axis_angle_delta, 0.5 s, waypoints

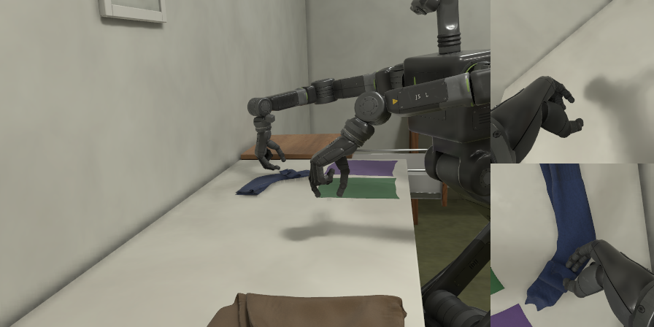R 460 -383 838, -69 -4 -72, 72 4 -69, 20, tips 15 29 124, 24 65 125, 6 65 125, -10 40 66, -21 40 59. L 535 266 903, 0 1 -100, -93 38 0, 22, tips 16 -21 124, 15 -73 125, 6 -43 74, -10 -40 66, -21 -39 59. Base. Camera 962 1309 1227, -21 -95 -21, -97 23 -7

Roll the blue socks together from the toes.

right position: -1.5 -0.2 3.3; rotation: 0.06 -1.00 0.00 16.8; gripper: 2.0; thumb: 0.0 0.0 0.0; index: 0.1 0.0 0.0; middle: 0.0 0.0 0.0; ring: 0.0 0.0 0.0; little: 0.0 0.0 0.0
left position: 0.0 0.0 0.0; rotation: -0.95 -0.30 -0.07 0.1; thumb: 0.0 0.0 0.0; index: 0.0 0.0 0.0; middle: 0.0 0.0 0.0; ring: 0.0 -0.1 0.0; little: 0.1 0.0 0.0
base: 0.0 0.0 0.0
